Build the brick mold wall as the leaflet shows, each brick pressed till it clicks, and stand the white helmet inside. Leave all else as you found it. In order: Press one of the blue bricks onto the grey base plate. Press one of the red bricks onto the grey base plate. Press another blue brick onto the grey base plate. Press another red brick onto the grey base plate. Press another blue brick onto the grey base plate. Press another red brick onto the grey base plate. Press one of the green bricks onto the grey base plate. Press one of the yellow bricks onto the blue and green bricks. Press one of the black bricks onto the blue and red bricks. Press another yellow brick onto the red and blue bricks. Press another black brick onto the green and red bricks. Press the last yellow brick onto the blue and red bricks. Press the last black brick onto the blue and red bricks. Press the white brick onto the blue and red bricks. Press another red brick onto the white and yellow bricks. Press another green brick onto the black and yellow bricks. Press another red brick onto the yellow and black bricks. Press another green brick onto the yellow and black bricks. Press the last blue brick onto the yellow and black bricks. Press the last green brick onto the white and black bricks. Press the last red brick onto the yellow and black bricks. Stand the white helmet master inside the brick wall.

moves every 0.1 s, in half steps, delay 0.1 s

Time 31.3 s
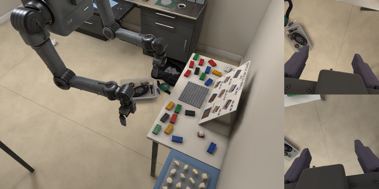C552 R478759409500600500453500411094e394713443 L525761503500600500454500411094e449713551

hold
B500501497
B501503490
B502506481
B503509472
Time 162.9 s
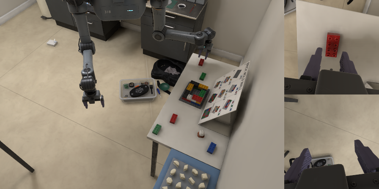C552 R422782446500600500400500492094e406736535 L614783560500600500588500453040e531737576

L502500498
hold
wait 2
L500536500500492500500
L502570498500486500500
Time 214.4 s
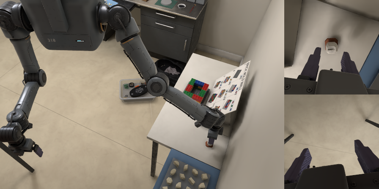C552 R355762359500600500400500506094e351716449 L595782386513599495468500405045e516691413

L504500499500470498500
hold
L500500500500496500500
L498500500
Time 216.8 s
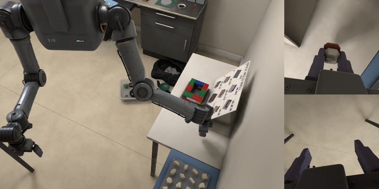C552 R355762359500600500400500506094e351716449 L582781403515599496475500403030e496702414

L481476618502512502500
L492480620502512502500
L502482620500512500500
L508484621500512500500
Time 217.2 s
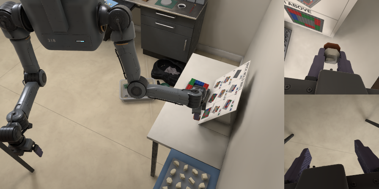C552 R355762359500600500400500506094e351717449 L580776428514599495467500406030e492710428

L516484619500512500500
L520486618500512500500e523512565
L522494618500512502500e527504552
L524502618502512500500e531500541
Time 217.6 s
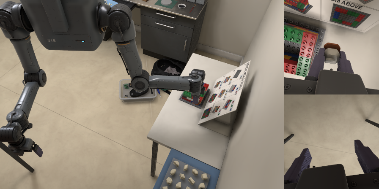C552 R355762359500600500400500506094e351716449 L584773455513599493458500409030e497713442

L525506611502510500500e531496530
L522506598500510500500e532494528
L516504578500508500500
L512504557502506500500
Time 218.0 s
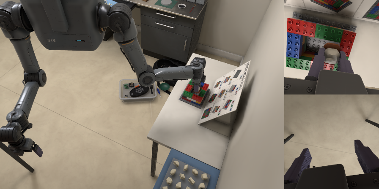C552 R355762359500600500400500506094e351717449 L588774476513599492451499413030e504712449

L506502531
hold
hold
hold
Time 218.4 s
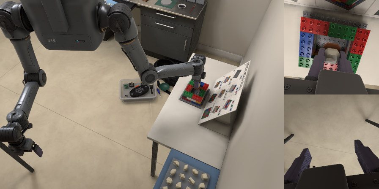C552 R355762359500600500400500506094e351717449 L589775480513599493450501414030e505712450

L500526500
L500554500
L500564498
L500560498500500498500
